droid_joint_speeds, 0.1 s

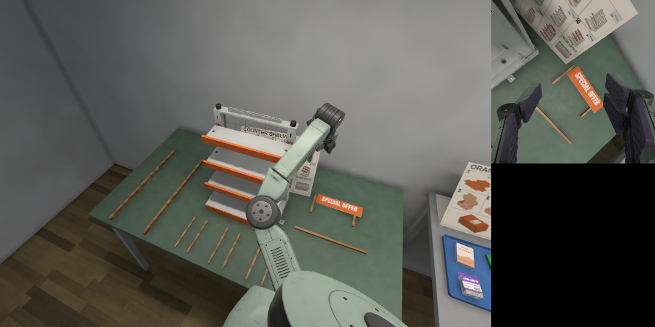R joints -53 110 67 69 89 100 -74, 842 167 1110, 34 6 -94, 77 -60 24, 76. Torso joints 618. Base. Camera 55 104 1796, 64 31 -70, 42 -91 -2

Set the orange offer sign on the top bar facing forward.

[0.79, -0.11, 0.61, -0.91, 0.22, 0.15, -0.33, 0.37, 0.001, 0.000, 0.000, 0.00]
